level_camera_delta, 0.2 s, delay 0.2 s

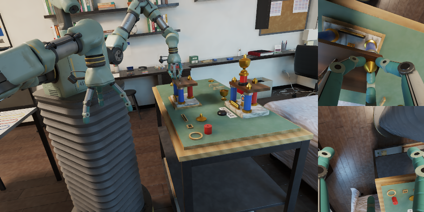R -205 230 593, 0 100 0, 54 0 84, 142, tips 0 -82 147, 71 41 147, -71 41 147. L 77 285 1216, 0 100 0, -81 0 59, 23, tips 0 19 147, 17 -10 148, -18 -10 147. Base. Camera 463, -4 37 93, 99 10 0

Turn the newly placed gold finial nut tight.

R500500500500500500500 L500500500500500500482t500487493i483510490m516509492 B500500500
